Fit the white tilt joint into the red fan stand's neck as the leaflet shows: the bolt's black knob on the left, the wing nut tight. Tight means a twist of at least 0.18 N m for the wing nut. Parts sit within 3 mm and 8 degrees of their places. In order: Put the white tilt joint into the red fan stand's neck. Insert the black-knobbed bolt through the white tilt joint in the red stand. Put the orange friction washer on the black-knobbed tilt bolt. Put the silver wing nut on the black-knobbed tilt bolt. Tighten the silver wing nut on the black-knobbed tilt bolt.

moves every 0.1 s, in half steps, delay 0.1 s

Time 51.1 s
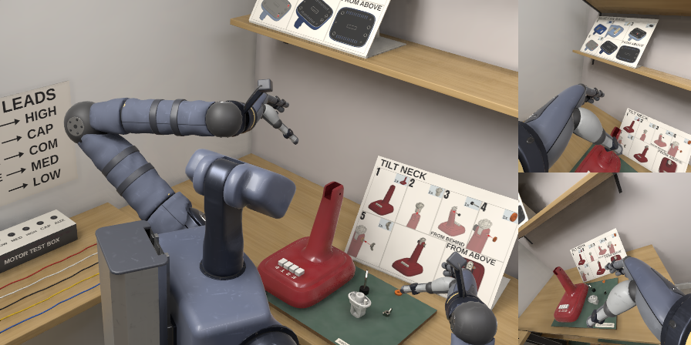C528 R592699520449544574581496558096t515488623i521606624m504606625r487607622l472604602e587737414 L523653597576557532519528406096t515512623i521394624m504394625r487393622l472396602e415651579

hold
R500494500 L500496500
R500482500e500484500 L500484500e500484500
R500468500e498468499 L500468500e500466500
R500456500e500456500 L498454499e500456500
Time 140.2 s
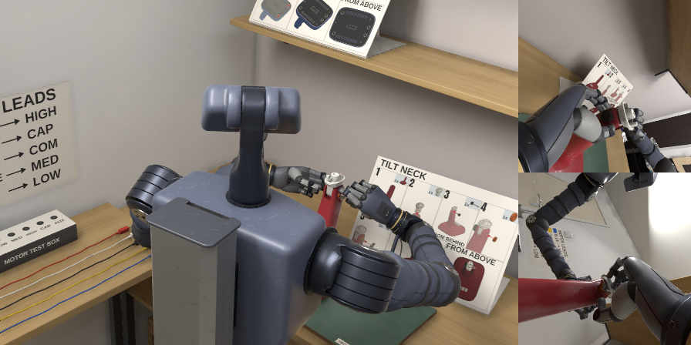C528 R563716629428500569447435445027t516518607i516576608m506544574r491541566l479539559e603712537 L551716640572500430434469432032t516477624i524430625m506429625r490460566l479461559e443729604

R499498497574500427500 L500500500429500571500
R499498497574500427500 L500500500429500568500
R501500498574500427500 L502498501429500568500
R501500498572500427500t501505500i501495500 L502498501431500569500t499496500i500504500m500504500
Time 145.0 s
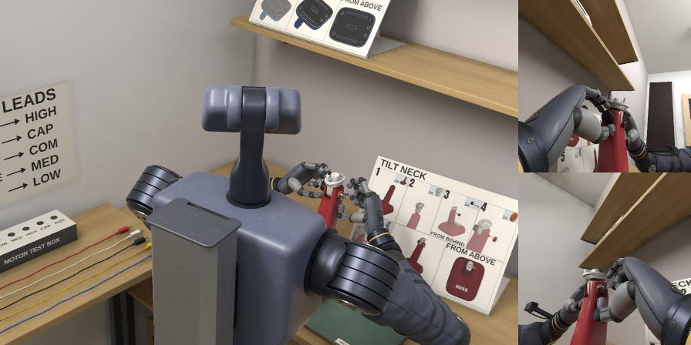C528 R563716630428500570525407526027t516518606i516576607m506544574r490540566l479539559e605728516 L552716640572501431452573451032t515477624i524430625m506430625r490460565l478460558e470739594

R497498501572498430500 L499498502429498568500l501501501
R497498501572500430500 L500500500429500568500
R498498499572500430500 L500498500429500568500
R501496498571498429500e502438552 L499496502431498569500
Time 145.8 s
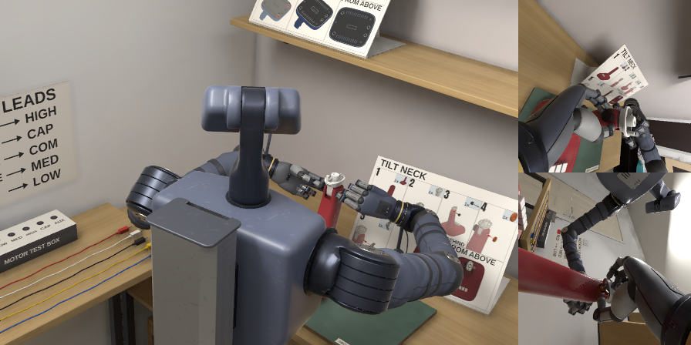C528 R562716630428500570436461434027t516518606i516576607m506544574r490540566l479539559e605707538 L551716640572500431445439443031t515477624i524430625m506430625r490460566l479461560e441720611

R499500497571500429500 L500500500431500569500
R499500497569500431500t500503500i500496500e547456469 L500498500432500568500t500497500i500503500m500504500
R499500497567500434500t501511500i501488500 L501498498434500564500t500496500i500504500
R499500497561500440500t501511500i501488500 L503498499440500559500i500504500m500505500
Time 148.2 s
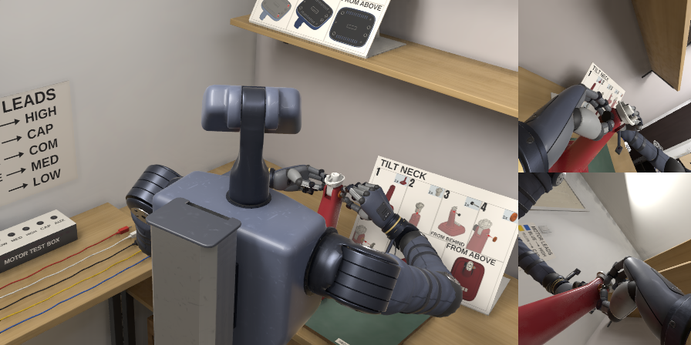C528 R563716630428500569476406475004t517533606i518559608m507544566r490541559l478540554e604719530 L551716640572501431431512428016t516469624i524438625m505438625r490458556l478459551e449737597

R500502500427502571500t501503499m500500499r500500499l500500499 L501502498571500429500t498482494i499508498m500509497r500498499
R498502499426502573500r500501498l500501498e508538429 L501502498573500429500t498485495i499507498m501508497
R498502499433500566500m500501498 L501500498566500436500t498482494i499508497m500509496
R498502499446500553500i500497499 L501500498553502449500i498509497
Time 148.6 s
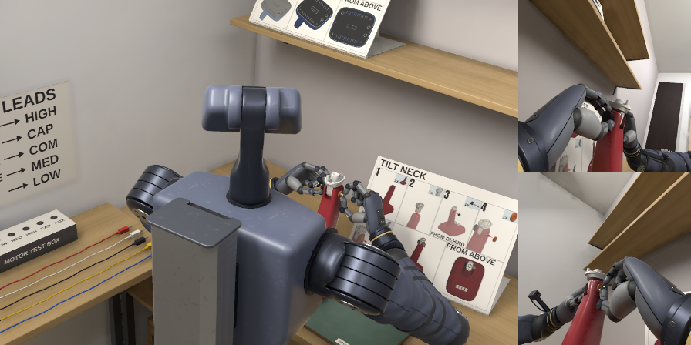C528 R563716630428500569528409530003t517533606i519559607m507544567r490542559l479540553e606728516 L551716640573500431455576453016t516469624i524438625m506438625r490457556l478458551e470738594

R497502501462502535500t500501500i500498500 L500500500538502465500t499491498i499504499m500505498
R497500501477502521500t500499500i501500500m500499501r500499501l500499501 L500498500524500478500t501500500i500499500m500500501
R497500501488500511500t500498500i500502500 L500498500514500490500t500501500i500498500m500498500
R497500501t501497500i500503500 Lt500502500i500497500m500497500
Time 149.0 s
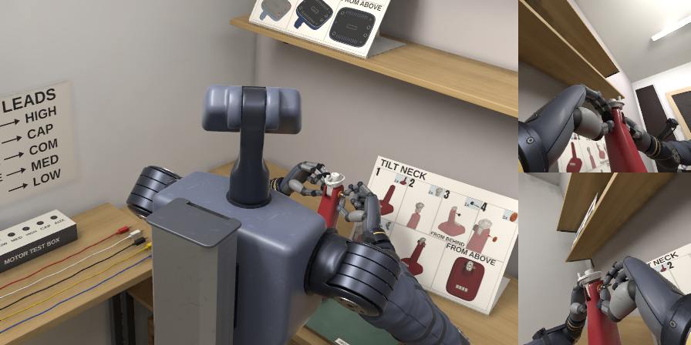C528 R563717630428500569552434554003t517533606i519559608m507544566r490542559l479541553e604733508 L551716640573499432481596479018t516470624i524437625m506437625r490457555l478458551e481729602

Rt500496500i499504500 Lt500503499i500496500m500496499
Rt500492501i499509500m500500502r500500502l500500502 Lt499505500i500495500m500494500r500501502l500501502
Rt498489500i498514500m500500505r500499504 Li500496500r500502505l500501503
Rt499490501m500500505r500499505 Li500497500m501497500r500501504l501502506
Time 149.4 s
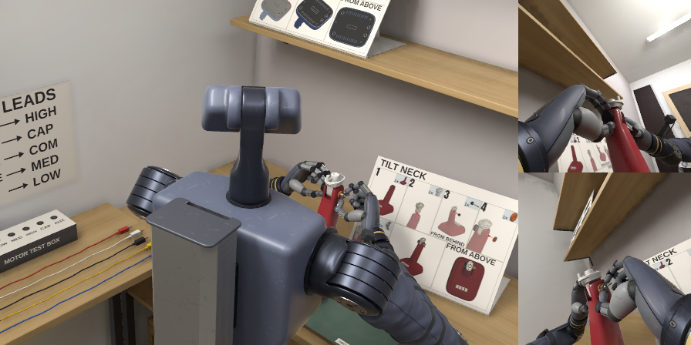C528 R563717630427500569553436556011t517528606i518564608m507543567r490541560l478540554e604734508 L551716640573500431482597481026t516474624i524433625m505433625r490457556l478459551e481728602

Rm500500504r500499503l500500502 Lr500502506l500500504
Rt500497500m500500503r500500502 Lr500500504l500500502
R500500500505500496500r500500502l500500502 L501500498496500502500l500500502
R500500500518500483500 L500500500483500515500r500500502
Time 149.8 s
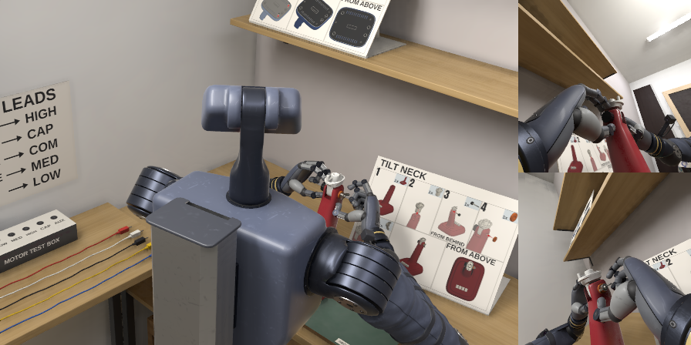C528 R563717630428500569553436556026t516518607i517576608m507543573r490540565l478540557e604734508 L551716640573500431482597481032t516477624i524430625m506430625r490459563l478460556e481728602

R500498500534500467500l500500501 L500500500467500531500
R500496500552500450500l501499502 L498500499451500549500r500500502l501500501
R500496500566500436500 L498500499438500562500r500500501l501500501e420554462
R500498500573500429500 L500500500430500566500r500501501
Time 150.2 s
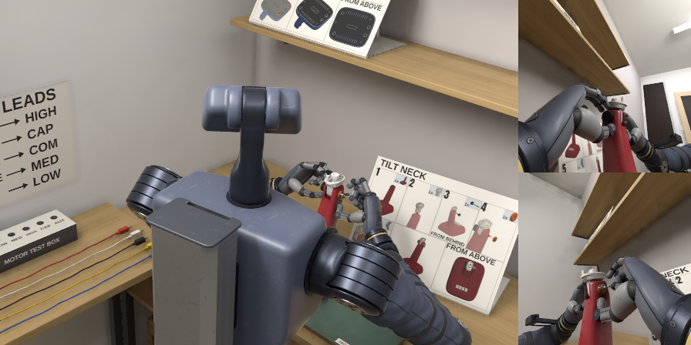C528 R563716630428500569535414536027t516518606i517576608m507543574r490540566l478540559e606730514 L551716640572501431461583460032t515477624i524430625m506430625r490459565l478460558e474736596

R500498500573500429500 L500498500429498568500l500501501
R498498499573500429500 L500498500429498568500
R498498499573500429500 L498498499429498568500
R498498499572498427500 L499498502429498568500e415436559
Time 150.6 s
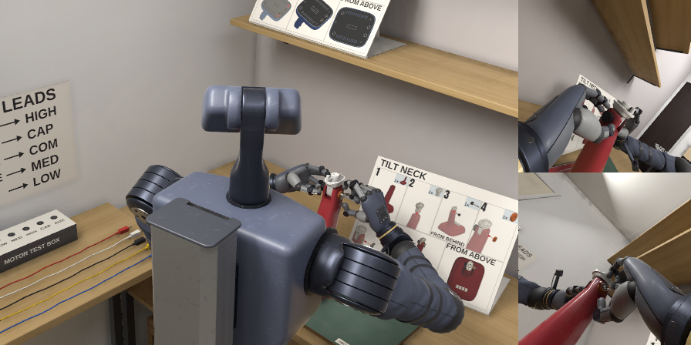C528 R563716630428500570484403482027t516518606i517576608m507543574r490540566l479539560e604722528 L551716640572500431433525430032t515477624i524430625m506430625r490460566l479461559e454739595

R497496501572498427500 L499498502429500568500
R500496500573500429500 L499500502429500568500
R500498500573500429500e521440519 L502500501429500571500
R501500498573500429500 L502500501429500571500
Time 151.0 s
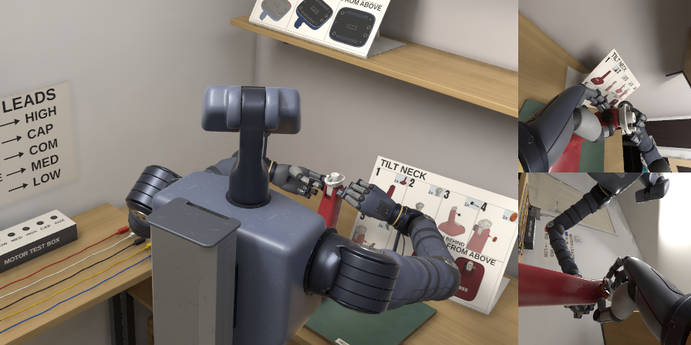C528 R562716630428500569441448438027t516518606i517576608m507543574r490540566l479539560e604710538 L551716640572499431439453437032t515477624i524430625m506429625r490460566l478461559e441724608

R499498497573500429500 L500500500431500569500
R499500497572500427500 L500500500431500569500
R499498497572500427500t500505500i500495500 L502498501432500568500t500496500i500504500m500504500
R499500497568500432500t501512500i501488500 L503498499434500564500
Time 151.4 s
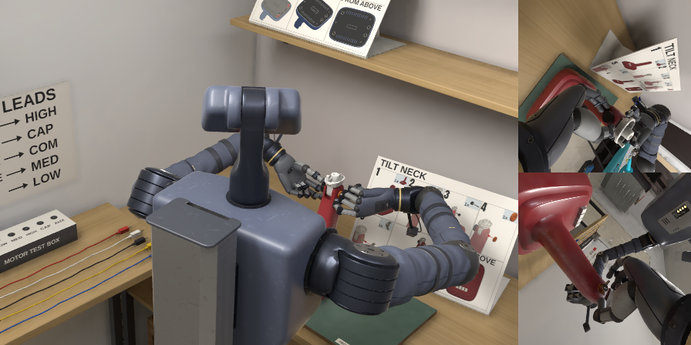C528 R562716629428500569432523430027t516518606i517576608m507543574r490540566l479539560e612699536 L551716640572500431477405477032t515477624i524430625m506430625r490460566l478461559e448710618

R501500498560498441500i501488500 L501498498441500557500t500496500i500504500m500504500
R501500498546500451500t501508500i501489500 L501498498453502546500t500496500i500504500m500504500
R498498499535500465500i501495500 L501498498466502533500i500504500m500504500
R498500499522500478500t500504500i500497500 L502500497480500520500t500496500i500504500m500504500
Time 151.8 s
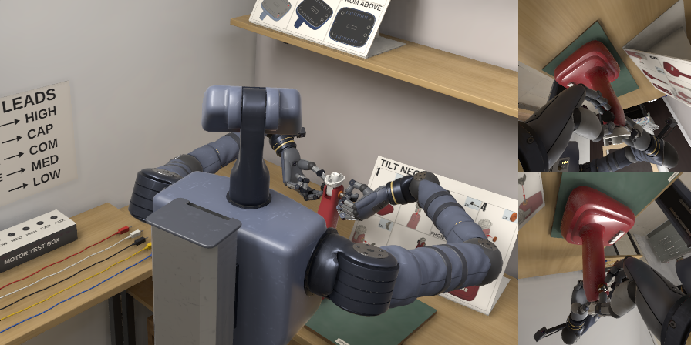C528 R562716629428500569456577454009t517529607i518563608m507543574r490540566l479539560e619694529 L551716640573500431519404520023t515472624i524435625m506435625r490460566l478461559e464701622

R500500500510500488500t500499500i500498499 L501500498489500509500t500496499i499501500m500502499
R500500500t500499498i501495498m500500499r500500499l500500499 L501498498500502500500t501486495i499505498m499505497r500499498l501499498
R500500500499500502500t500501500i500499500m499500500l500499500 L503500499512500489500t502477492i498509497m499509496r500500497
R500500500497500505500t501503499i501497499l500500499 L500500500528500473500t502477491i498511496m499511495r500500497l501499497
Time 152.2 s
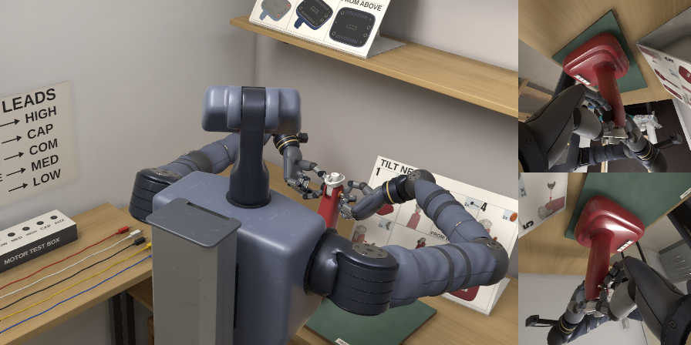C528 R562716629428500569465586463006t517530606i518559607m507543574r490540566l479539559e621692527 L551716640572500431528408529019t516470624i524437625m506436625r490460565l479461559e468699623

R498498499493500507500t501508497i501494496m500500498r500500498l500501498 L498500499541500460500t502478492i498511496m500511496r500500497
R498498499489500509500t501509495i501491495m500500497r500500497l501500497 L500502500556500444500r500500497l500500498e419536488
R500498500488500511500t501505498i501495498m500500497l501500497 L500502500568500432500r500500497l500500498
R500498500488500511500t501503499i501495499m500500497r500500497l501500498 L500500500574500427500t501477492r500500497l500500498
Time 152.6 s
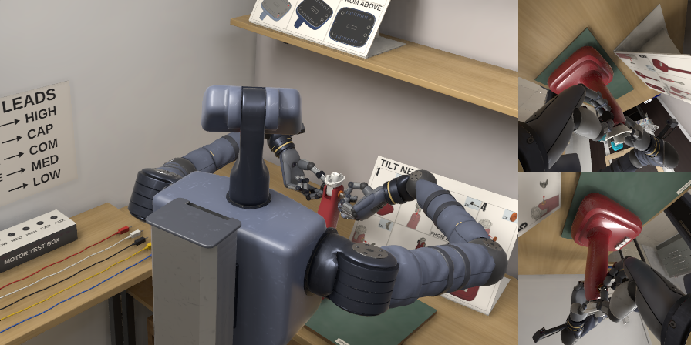C528 R562716629428500569460582458003t517533606i518558607m506543572r490540564l479539557e620693528 L551716640572500431499400499016t516469624i523438625m506437624r490460562l479460556e456705621

R499500502487500513500t501501499i501497499m500500497r500500497l500500498 L500500500576498425500
R499500502488500514500i500497499m500500497l500501498 L500500500576498425500t500477492r500499497l500499498
R499498502488500514500t501500500m500501498r499501498 L500500500574500427500
R499498502488500511500l500501500 L502500501573500429500
